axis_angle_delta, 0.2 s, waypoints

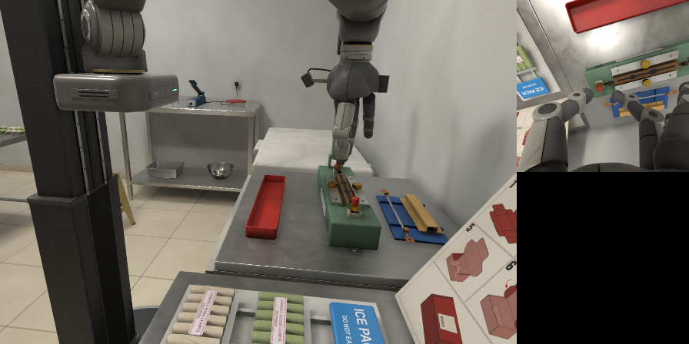R 613 -126 205, 1 3 -100, 32 95 3, 33, tips 0 -29 176, 30 125 157, 0 27 178, -30 125 157. Base. Camera 499 -794 366, -10 94 -32, 99 11 3

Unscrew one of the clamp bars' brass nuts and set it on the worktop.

position: 2.7 5.5 -0.9; rotation: 0.13 -0.05 -0.99 3.5; gripper: 3.2; thumb: 0.0 0.0 0.0; index: 0.0 0.0 0.0; middle: 0.0 0.0 0.0; ring: 0.0 0.0 0.0
base: 0.0 0.0 0.0
